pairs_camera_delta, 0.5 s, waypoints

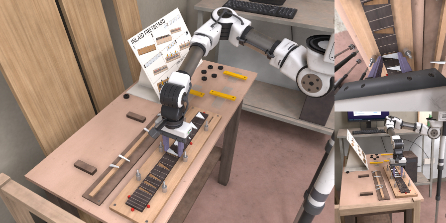R 21 129 987, 2 78 62, -87 -30 40, 41. Base. Camera 753, -2 -79 -62

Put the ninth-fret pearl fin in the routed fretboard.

position x=+0 y=+3 z=+2 rotation rx=+0.0 ry=-0.4 rz=-0.3 grip=-6 | base forward=+0 left=+0 turn_left=+0.0
